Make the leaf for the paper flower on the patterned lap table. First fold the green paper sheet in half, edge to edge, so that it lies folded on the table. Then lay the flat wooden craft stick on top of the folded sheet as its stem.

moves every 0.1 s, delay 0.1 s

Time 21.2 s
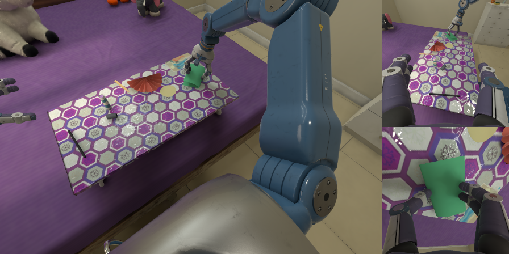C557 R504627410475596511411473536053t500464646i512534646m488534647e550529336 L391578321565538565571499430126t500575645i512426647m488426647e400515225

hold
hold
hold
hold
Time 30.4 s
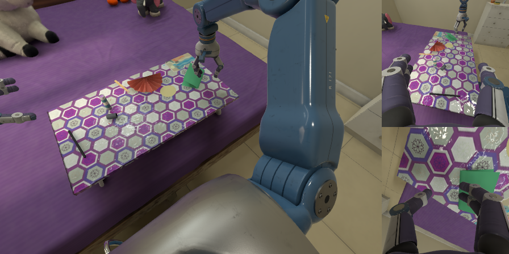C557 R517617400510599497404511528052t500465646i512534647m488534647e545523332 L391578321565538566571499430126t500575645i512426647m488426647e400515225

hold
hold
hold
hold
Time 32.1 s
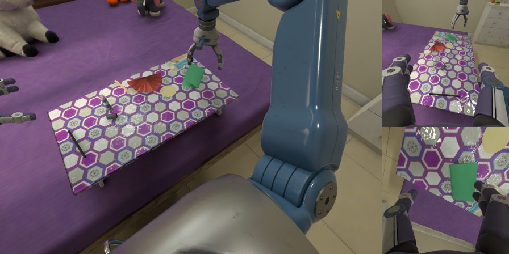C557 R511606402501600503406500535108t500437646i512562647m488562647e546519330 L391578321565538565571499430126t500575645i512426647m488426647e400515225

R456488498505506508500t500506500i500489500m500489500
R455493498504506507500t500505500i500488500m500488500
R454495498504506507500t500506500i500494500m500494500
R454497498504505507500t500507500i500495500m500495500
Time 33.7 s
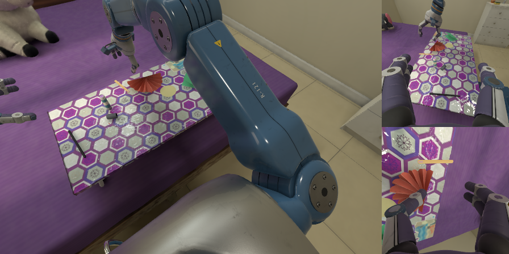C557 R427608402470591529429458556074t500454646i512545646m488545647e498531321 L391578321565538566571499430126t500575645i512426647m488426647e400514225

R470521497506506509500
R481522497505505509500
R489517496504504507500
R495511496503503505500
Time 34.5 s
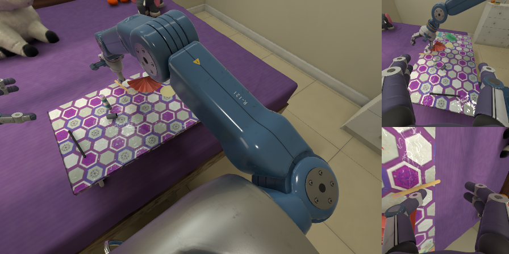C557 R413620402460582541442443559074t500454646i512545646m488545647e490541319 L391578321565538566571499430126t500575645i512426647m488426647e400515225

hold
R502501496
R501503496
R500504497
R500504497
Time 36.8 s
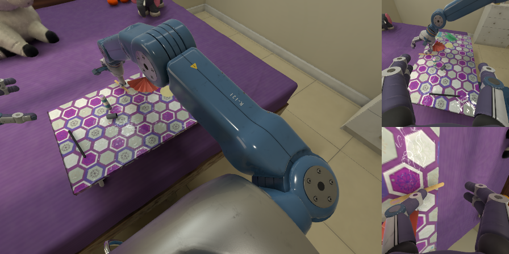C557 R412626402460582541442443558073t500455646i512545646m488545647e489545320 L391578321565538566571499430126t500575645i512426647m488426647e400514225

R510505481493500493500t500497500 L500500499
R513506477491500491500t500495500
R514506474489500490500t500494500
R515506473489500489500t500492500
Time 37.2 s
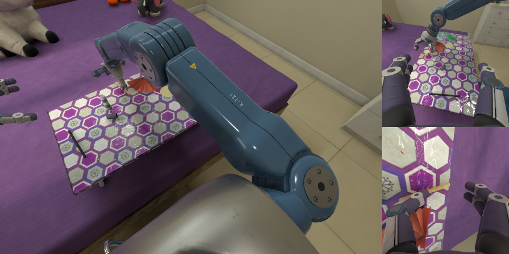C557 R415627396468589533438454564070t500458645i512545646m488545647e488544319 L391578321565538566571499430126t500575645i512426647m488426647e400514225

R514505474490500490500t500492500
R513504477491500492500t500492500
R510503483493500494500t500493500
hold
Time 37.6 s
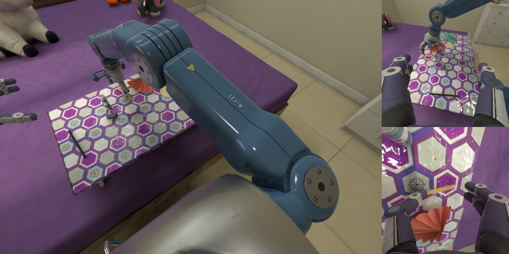C557 R420629387482596519433474569074t500454645i512545646m488545647e487544318 L391578321565538566571499430126t500575645i512426647m488426647e400514225

hold
Rt500499500
Rt500501500
R503501495
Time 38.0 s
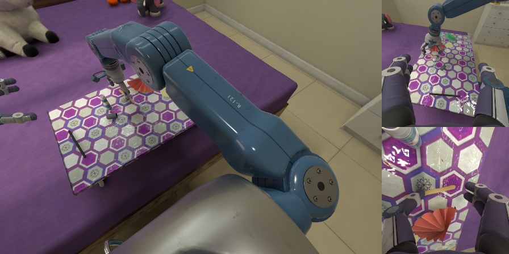C557 R421629385485598516432478570078t500450645i512545646m488545647e487545318 L391578321565538566571499430126t500575645i512426647m488426647e400514225

R503502496t500501500
R504503494t500501501
R505503491t500502501
R506503489500499500500
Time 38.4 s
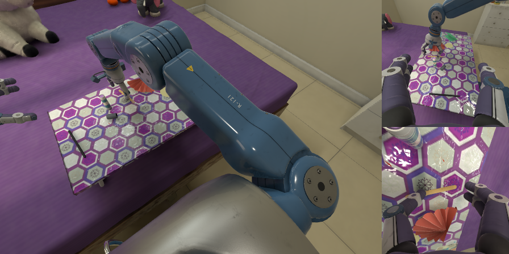C557 R422630384485598516432478570075t500453645i512545646m488545647e486545318 L391578321565538566571499430126t500575645i512426647m488426647e400514225

R506503488
R506502487499500500500
R506502487
R505502490t500497500
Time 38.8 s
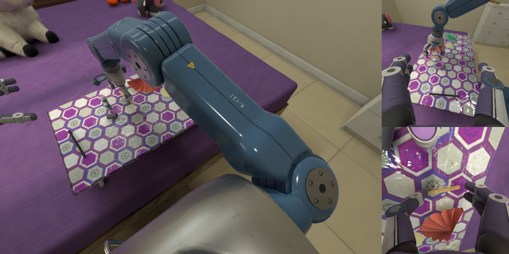C557 R423630380486598515432479570072t500456646i512545646m488545647e487541316 L391578321565538566571499430126t500575645i512426647m488426647e400514225

Rt500496500
hold
hold
Rt500497500
R502497497t500506494i500488486m500488486
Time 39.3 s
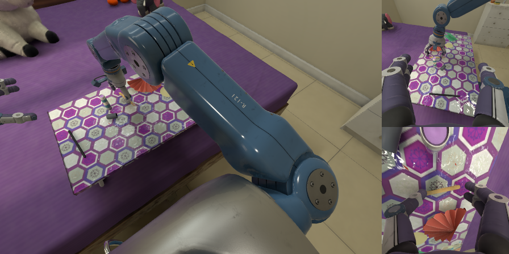C557 R424630379486598515432480570074t500454645i512545646m488545647e487539315 L391578321565538566571499430126t500575645i512426647m488426647e400514225

R502493497t500511488i500488485m500488485
R502491497500504500500t500513485i500488486m500489486
R503492496499511500500t500510489i500490494m500491494
R503495495498516501500t500506494i500489498m500490498
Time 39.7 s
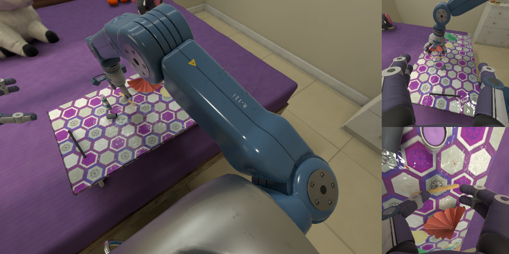C557 R424628379486598515434480572051t500464635i512532633m488532633e487537314 L391578321565538565571499430126t500575645i512426647m488426647e400514225

R504496496498517501500i500489499m500488499
R504497496497517500500t500503499i500494499m500494499
R504497495497517500500t500505500i500495500m500495500
R504498495497518500500t500507500
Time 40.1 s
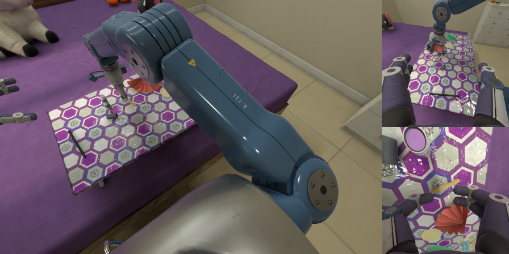C557 R425626378490598514454483587033t500471629i512521631m488521631e487537313 L391578321565538566571499430126t500575645i512426647m488426647e400514225

R504497495498518500500i500498500m500498500
R504498495498517500500t500504500
R504498495497517500500t500504500
R504499495497517500500t500503499i500497499m500496499
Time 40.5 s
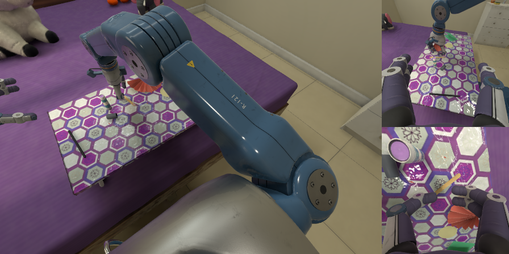C557 R426626377494599513479486597024t500477629i512518631m488519631e486538313 L391578321565538566571499430126t500575645i512426647m488426647e400514225

R505500495497517500500t500502500i500500501m500499500
R505500495498517500500t500503499i500497499m500496499
R505500495498518501500t500500501i500501500m500501500
R504500495497517501500i500501500
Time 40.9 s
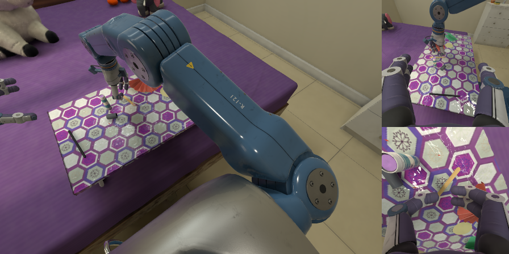C557 R427626377497599510506491599020t500480629i512517631m488517630e486540314 L391578321565538566571499430126t500575645i512426647m488426647e400514225

R504501495497517500500
R505502495498517500500
R505502494498518500500m500501500
R505502494497517500500
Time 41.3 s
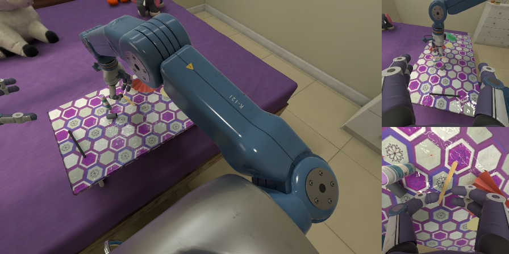C557 R429627376499600506533495594021t500480630i512518630m488518630e486541315 L391578321565538566571499430126t500575645i512426647m488426647e400514225

R505503495497517500500
R505503495498517500500
R505502495498518501500
R505501494498513501500
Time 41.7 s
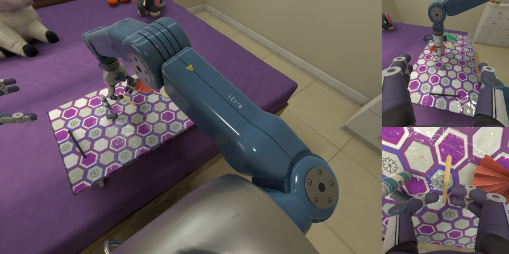C557 R429629375500600502557498582021t500480630i512518631m488518630e486543316 L391578321565538566571499430126t500575645i512426647m488426647e400514225

R504500495499505500500
hold
R502499496500500500500
hold
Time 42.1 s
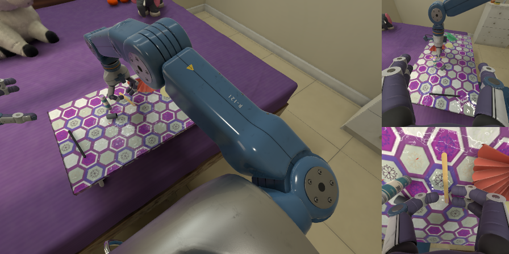C557 R430629375500600500566500575021t500480630i512518631m488518630e487543317 L391578321565538566571499430126t500575645i512426647m488426647e400514225

R503499496
R504500496
R504502496
R504504496
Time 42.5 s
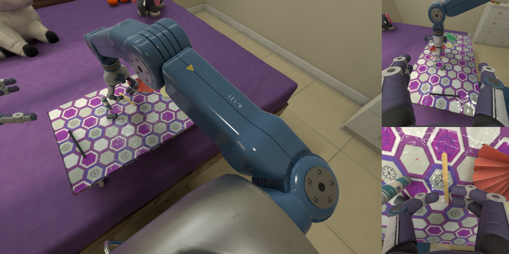C557 R430630375500600500567500575021t500480630i512518631m488518630e487544317 L391578321565538566571499430126t500575645i512426647m488426647e400514225

R504505495
R504504495
R504503495
R504503495500499501500
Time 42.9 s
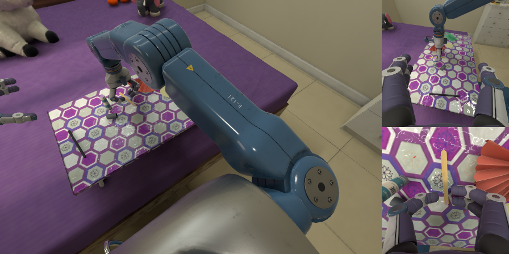C557 R431632374500600500567500575021t500480630i512518631m488518630e486544317 L391578321565538566571499430126t500575645i512426647m488426647e400514225

R504504495
R504505496
R503505496
R502504497
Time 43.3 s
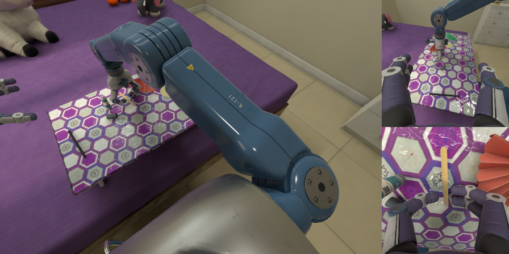C557 R431634374500600500566500575021t500480630i512518631m488518630e487544317 L391578321565538566571499430126t500575645i512426647m488426647e400514225

R502504497
R502504497
R502503496
R502502496
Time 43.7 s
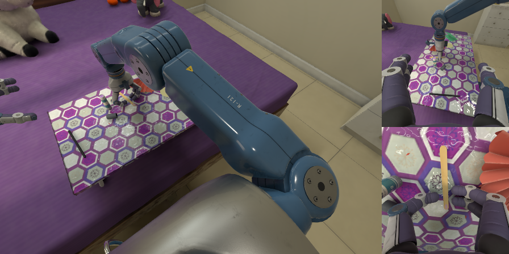C557 R431637374500600500566500575021t500480630i512518631m488518630e486545318 L391578321565538566571499430126t500575645i512426647m488426647e400514225

R503498496 L502499498
R503498497
hold
hold
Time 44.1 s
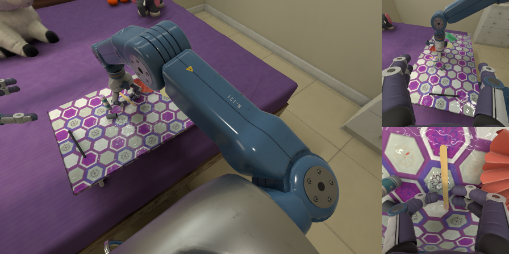C557 R431637374500600500566500575021t500480630i512518631m488518630e486545318 L391578321565538566571499430126t500575645i512426647m488426647e400514225

hold
R502499496
Rt500505500i500495500m500495500
hold
Rt500505500i500495500
Rt500504500i500495500m500495500
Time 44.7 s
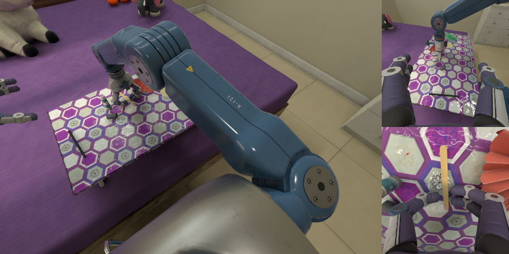C557 R431637374500600500566500575015t500483630i512515631m488516630e486545318 L391578321565538566571499430126t500575645i512426647m488426647e400514225

Ri500495500m500495500
Rt500503500i500495500m500495500
Rt500504500i500495500m500495500
Rt500504500i500495500m500495500
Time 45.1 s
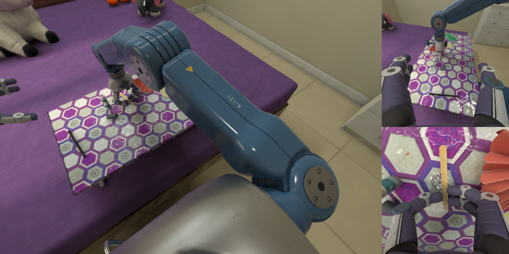C557 R431637374500600500566500575006t500487630i512510631m488510630e486545318 L391578321565538566571499430126t500575645i512426647m488426647e400514225

Rt500500499i500499499m500500499
R502500497t500502498i500498498m500498499
Rt500503497i500497497m500498498
Rt500504498m500497499
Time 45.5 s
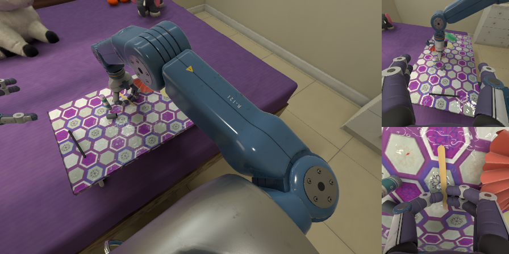C557 R431637374500600500566500575004t500488630i512509631m488509631e486545318 L391578321565538566571499430126t500575645i512426647m488426647e400514225

hold
R502500496
hold
hold
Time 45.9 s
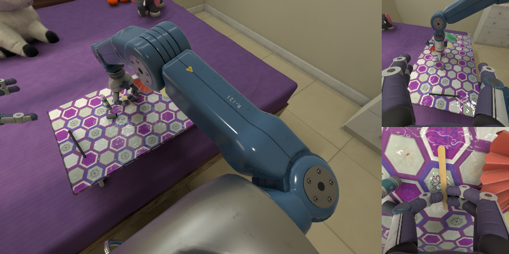C557 R431637374500600500566500575004t500488630i512509631m488509631e486545318 L391578321565538566571499430126t500575645i512426647m488426647e400514225

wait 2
R503496497
R503492497
R502488497
R502485496
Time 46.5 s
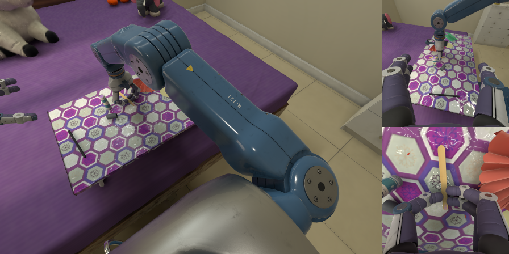C557 R432636374500600500566500575004t500488630i512509631m488509631e487544317 L391578321565538566571499430126t500575645i512426647m488426647e400514225

R503480495
R504476494501501501500
R505475495505504503500
R506476497509507506500
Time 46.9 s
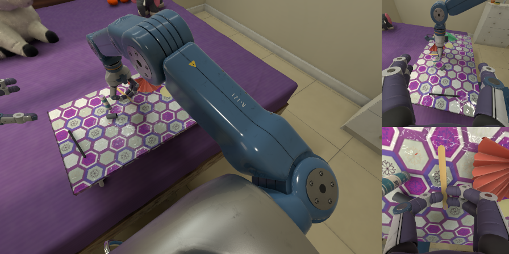C557 R432628373499600501567500575004t500488630i512509631m488509631e488539315 L391578321565538565571499430126t500575645i512426647m488426647e400514225

R508478499511508508500
R511479502511509510500
R515480504510510510500
R519481505510510509500
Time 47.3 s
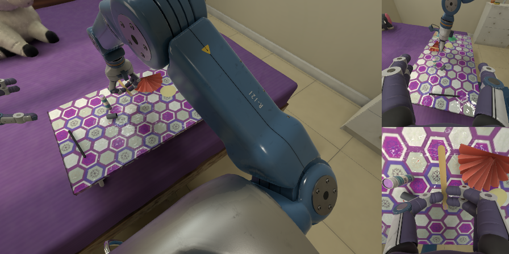C557 R435618374489598517575498566004t500488630i512509631m488509631e492523307 L391578321565538565571499430126t500575645i512426647m488426647e400514225

R523482506510509509500
R527483508509510510500
R532484512508511511500
R536486514506511510500
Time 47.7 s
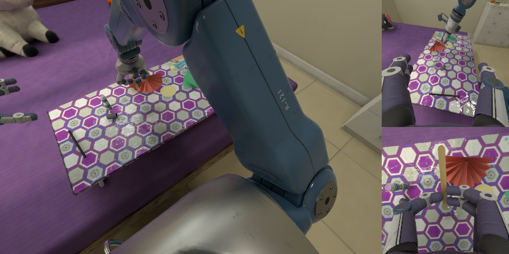C557 R444610379478592533585501553004t500488630i512509631m488509631e501511302 L391578321565538565571499430126t500575645i512426647m488426647e400514225

R540488516504511509500
R542490518502512509500
R543493518499512507500
R545495519497512505500
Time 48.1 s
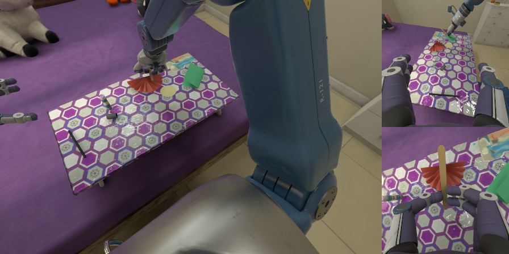C557 R461605386470585543592513538004t500488630i512509631m488509631e518504306 L391578321565538565571499430126t500575645i512426647m488426647e400514225

R547498520494512503500
R547502520492513501500
R544505520490513499500
R540507518489513498500
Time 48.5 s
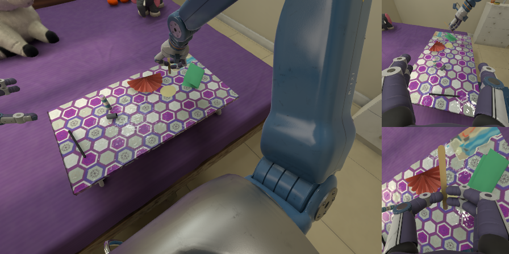C557 R479605395472587540595522520004t500488630i512509631m488509631e540506316 L391578321565538566571499430126t500575645i512426647m488426647e400514225

R535509515488512496500
R531511513487512495500
R524513511487511494500
R521515509487511494500
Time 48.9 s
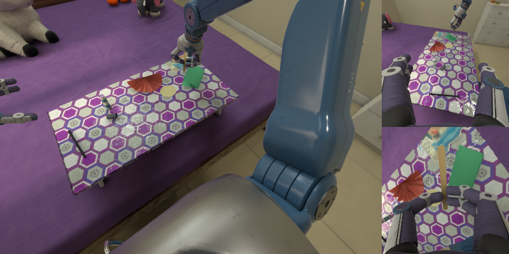C557 R493609402481594528598520499004t500488630i512509631m488509631e547513324 L391578321565538566571499430126t500575645i512426647m488426647e400514225

R516516506488510494500i500497499m500496498
R513516505488510493500
R509517503488510492500
R506517501489509493500
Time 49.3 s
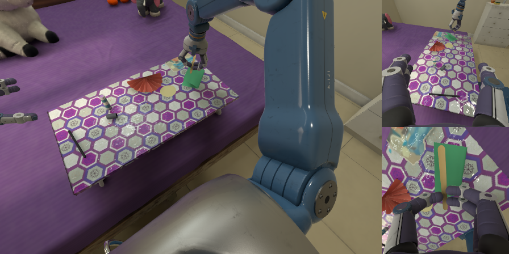C557 R500616406493599511598509481004t500488630i512509631m488509631e540522332 L391578321565538566571499430126t500575645i512426647m488426647e400514225

R504511499493505496500
hold
hold
hold
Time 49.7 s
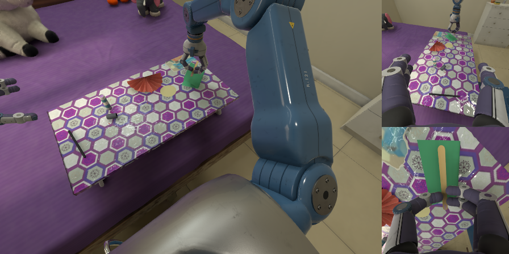C557 R502622406499600499596500473004t500488630i512509631m488509631e534529336 L391578321565538566571499430126t500575645i512426647m488426647e400514225

R502504498501500499500
R502510498501499499500
R502512498
R501512498500499500500
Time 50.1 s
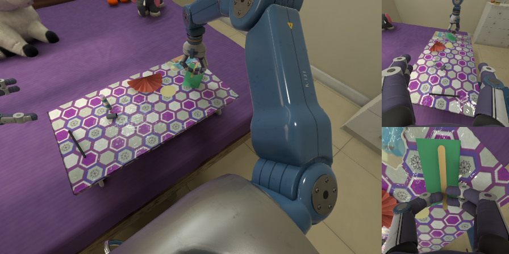C557 R502624406500600500596500474004t500488630i512509631m488509631e534530336 L391578321565538566571499430126t500575645i512426647m488426647e400514225

R498513498
R496514499
R495515500
R497515500
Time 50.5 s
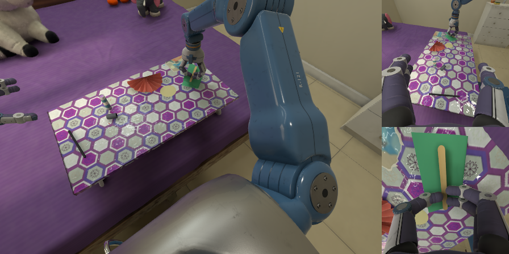C557 R500630407500600500597500475004t500488630i512509631m488509631e531533338 L391578321565538566571499430126t500575645i512426647m488426647e400514225

R499511499
R500506498
R501502498
R502500498
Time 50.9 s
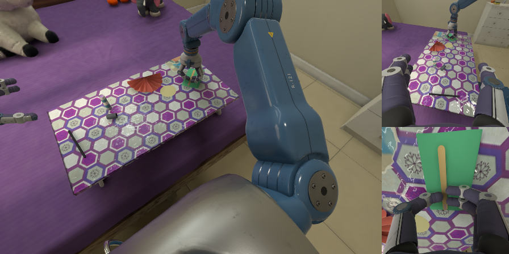C557 R498636407500600500597500475004t500488630i512509631m488509631e529537339 L391578321565538566571499430126t500575645i512426647m488426647e400514225

hold
hold
R503499498
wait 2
R502498498i500496498m500497498
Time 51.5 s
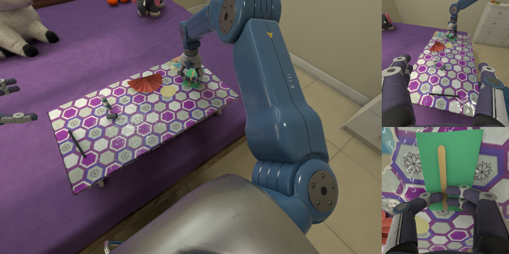C557 R498636407500600500597500475004t500488630i512509631m488509631e529537339 L391578321565538566571499430126t500575645i512426647m488426647e400514225

R502497498t500501498i500500499m500500499
R502496498t500496499i500506499m500506499
R502496497t500492501i500510500m500510500
R502495497t500492500
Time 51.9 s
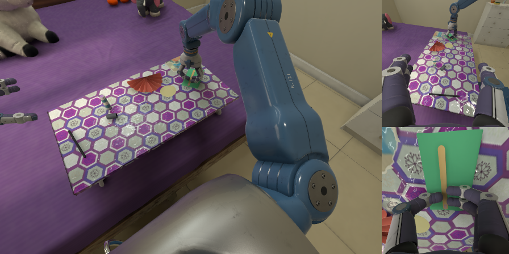C557 R498636407500600500597500475008t500486629i512511630m488511630e529537339 L391578321565538566571499430126t500575645i512426647m488426647e400514225

R503493498t500495500
R503490498i500503500
R502487498
R502484498
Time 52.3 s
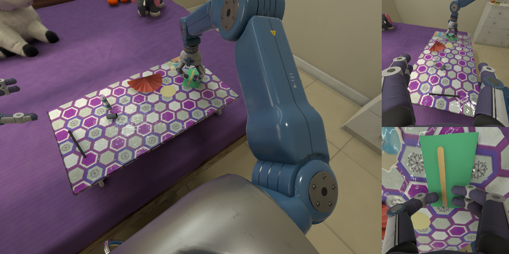C557 R498633407500600500597500475022t500480629i512519631m488518631e529535338 L391578321565538566571499430126t500575645i512426647m488426647e400514225

R502483498
R502489497
R502495497
R503498498
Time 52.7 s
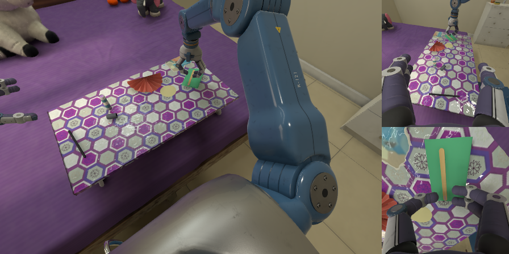C557 R498627407500600500597500475022t500480629i512519631m488519631e530533337 L391578321565538566571499430126t500575645i512426647m488426647e400514225

hold
R502496498501500500500t500495500i500505500m500506500
R502479497504500501500t500486503i500517506m500518506
R503461496507500502500t500482511i500523515m500523515
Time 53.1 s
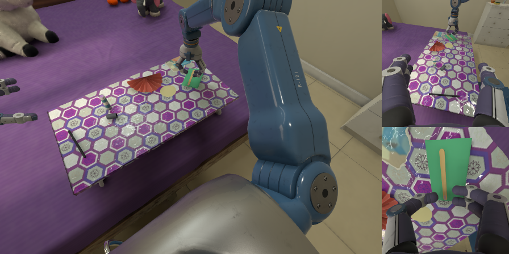C557 R498626407500600501597500475027t500477629i512521631m488521631e530532337 L391578321565538565571499430126t500575645i512426647m488426647e400514225

R504453494511500504500t500468516i500534515m500533515
R504456492513500505500t500474512i500525509
R505465491515501505500
R506474490515501506500t500493501m500505500
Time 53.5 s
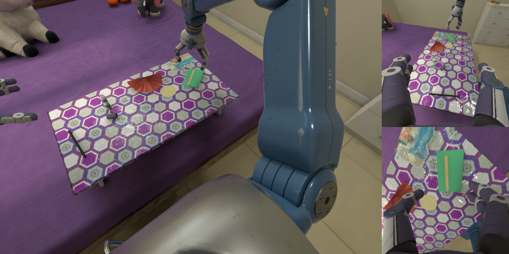C557 R498607406493598519597511476092t500446645i512555647m488554647e540518329 L391578321565538565571499430126t500575645i512426647m488426647e400514225

R506484489515500506500
R506491489514500505500
R504496492508500503500
hold
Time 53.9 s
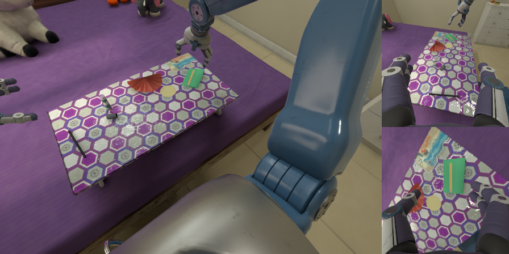C557 R499601402485591539595524480098t500442646i512557647m488557647e553510320 L391578321565538565571499430126t500575645i512426647m488426647e400514225

L500500499
R503500498
hold
hold
